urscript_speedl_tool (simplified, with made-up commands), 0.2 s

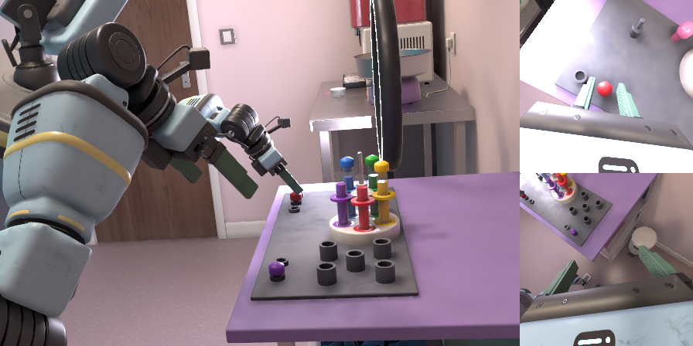R -76 204 740, 48 79 39, 63 0 -77, 110. L 40 428 1416, 55 83 10, 17 0 -99, 40. Camera 482, -3 26 96, 99 11 0

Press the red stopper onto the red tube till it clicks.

right: speedl(in_tool([0.000, 0.000, 0.000, 0.00, 0.00, 0.00]), a=5)
right: rq_move(0)
left: speedl(in_tool([-0.029, 0.002, 0.043, 0.00, 0.00, 0.00]), a=5)
left: rq_move(167)
